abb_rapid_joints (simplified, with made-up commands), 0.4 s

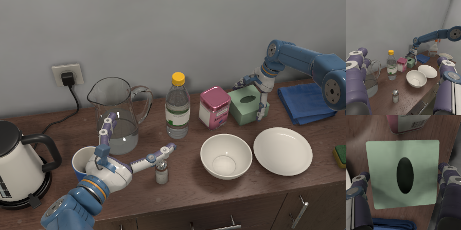R joints 101 24 38 16 -60 -19, 699 -401 51, 16 26 -95, 97 -24 10, 126, tips 0 -74 146, 12 72 147, -12 72 147. L joints 154 28 109 78 -63 -47, 584 123 409, 38 -92 -7, -92 -38 0, 126, tips 0 75 145, 12 -74 147, -12 -74 147. Torso joints 783. Camera 150 376 1074, 50 -40 -77, -62 -78 0
T_ROB_R: MoveAbsJ [100.6,23.7,37.7,16.2,-59.6,-18.6], v10, fine, tool0;
T_ROB_R: g_MoveTo 126.1;
T_ROB_R: Set_thumb [0.0,-73.8,145.7];
T_ROB_R: Set_index [11.5,72.5,146.9];
T_ROB_R: Set_middle [-11.5,72.5,146.9];
T_ROB_L: MoveAbsJ [154.4,27.7,109.4,77.6,-62.7,-47.4], v10, fine, tool0;
T_ROB_L: g_MoveTo 126.1;
T_ROB_L: Set_thumb [0.0,75.1,145.5];
T_ROB_L: Set_index [11.5,-74.1,146.5];
T_ROB_L: Set_middle [-11.5,-74.1,146.5];
Set_torso [783.3];

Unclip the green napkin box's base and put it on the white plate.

T_ROB_R: g_MoveTo 114.3;
T_ROB_R: Set_thumb [0.0,-67.0,145.8];
T_ROB_R: Set_index [11.5,65.1,147.0];
T_ROB_R: Set_middle [-11.5,65.1,147.0];
